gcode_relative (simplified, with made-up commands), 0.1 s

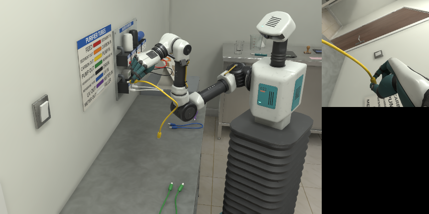R 563 -361 1251, 45 -41 -79, 89 29 36, 2, tips 14 35 123, 16 59 124, 7 45 62, -10 43 56, -22 42 51. Base. Camera 1422 509 1668, -70 -59 -40, -65 76 0

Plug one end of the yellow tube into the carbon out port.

G91 G1 X1.0 Y0.6 Z-0.3 A0.0 B0.0 C0.0 S0.0
M100 (base) -2.0 -1.1 -0.2
